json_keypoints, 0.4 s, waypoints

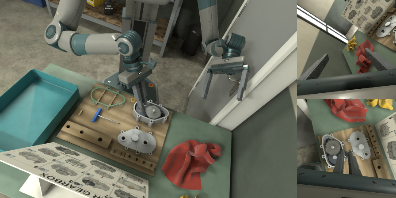R 621 -2 151, 31 31 -90, 71 -70 0, 13. L 643 288 268, 88 -32 -36, -48 -55 -68, 128. Base. Camera 1041 -102 757, -58 17 -79, 4 98 18
{"right": {"points": [584.3, -39.1, 259.5, 609.2, 9.4, 151.3, 632.7, -13.8, 151.4]}, "left": {"points": [537.9, 326.4, 311.2, 607.7, 247.6, 217.4, 678.7, 329.3, 318.4]}, "base": [0.0, 0.0, 0.000]}

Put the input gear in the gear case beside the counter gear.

{"right": {"points": [569.7, 64.4, 250.2, 589.7, 114.8, 142.6, 606.8, 103.9, 142.6]}, "left": {"points": [537.8, 326.5, 311.4, 607.4, 247.7, 217.5, 678.5, 329.3, 318.4]}, "base": [0.2, 0.0, 0.000]}
